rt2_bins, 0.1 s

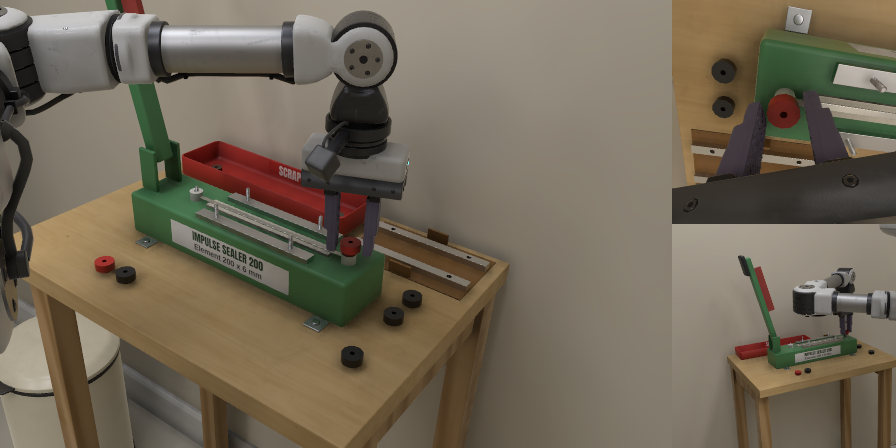R 688 -73 90, 0 0 -100, -23 97 0, 31. Base. Camera 76 -327 487, 79 36 -49, 43 -90 5

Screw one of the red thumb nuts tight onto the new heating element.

0 128 128 128 128 128 172 182 128 128 128
